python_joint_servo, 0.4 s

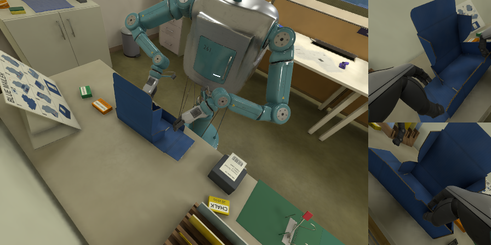R joints 47 54 -84 127 4 -69 81, 403 -184 58, 10 1 -99, 99 9 10, 0, tips 15 42 123, 21 54 125, 1 52 124. L joints 33 33 -51 117 25 -65 49, 441 58 103, -2 -30 -95, -96 28 -7, 66, tips 15 -6 125, 21 -87 125, 4 -87 125. Torso joints 334. Base. Camera 902 276 728, -58 -27 -77, -56 81 15
right.servo_j([0.821, 0.946, -1.460, 2.221, 0.068, -1.209, 1.419])
right.gripper.move(0.000)
right.move_thumb(0.015, 0.042, 0.123)
right.move_index(0.021, 0.054, 0.125)
right.move_middle(0.001, 0.052, 0.124)
left.servo_j([0.569, 0.570, -0.887, 2.050, 0.438, -1.133, 0.862])
left.gripper.move(0.066)
left.move_thumb(0.015, -0.006, 0.125)
left.move_index(0.021, -0.087, 0.125)
left.move_middle(0.004, -0.087, 0.125)
torso.move(0.334)
base.move(0.000, 0.000, 0.000)

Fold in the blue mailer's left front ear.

right.servo_j([0.811, 0.939, -1.469, 2.196, 0.064, -1.195, 1.422])
right.move_thumb(0.020, 0.078, 0.102)
right.move_index(0.020, 0.030, 0.111)
right.move_middle(0.005, 0.040, 0.118)
left.servo_j([0.368, 0.625, -0.894, 2.292, 0.328, -1.231, 1.016])
left.move_index(0.021, -0.086, 0.125)
left.move_middle(0.004, -0.088, 0.125)
